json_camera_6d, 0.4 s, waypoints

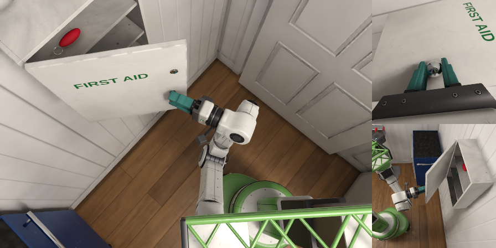R -38 -78 923, -90 -41 11, 0 -25 -97, 33. Camera 2309, 0 -25 -97
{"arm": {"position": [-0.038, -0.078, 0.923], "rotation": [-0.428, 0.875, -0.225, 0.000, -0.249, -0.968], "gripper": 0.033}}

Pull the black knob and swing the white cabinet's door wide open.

{"arm": {"position": [-0.042, 0.007, 0.900], "rotation": [-0.350, 0.907, -0.234, 0.002, -0.249, -0.968], "gripper": 0.018}}
